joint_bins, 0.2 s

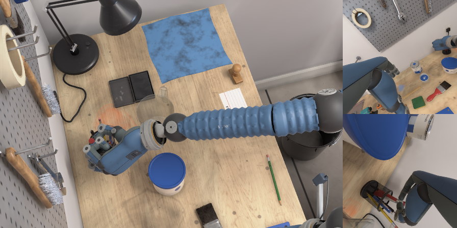R joints 94 -2 -42 33 -67 11 19, 1114 -508 145, 62 -71 -34, 67 70 -25, 0, tips 30 55 176, 33 90 179, 11 72 101, -19 69 90. L joints 133 13 59 83 100 61 -114, 773 11 383, 0 0 -100, -100 0 0, 154, tips 26 17 196, 37 -167 199, 7 -168 200, -22 -169 194. Torso joints 333. Camera 977 220 1713, -7 -43 -90, -97 25 -4

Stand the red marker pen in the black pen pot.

128 128 128 128 130 128 126 0 128 127 128 128 128 128 128 128 128 128 128 128 128 128 128 128 128 128 128 255 128 128 128 128 128 128 128 128 128 128 128 128 128
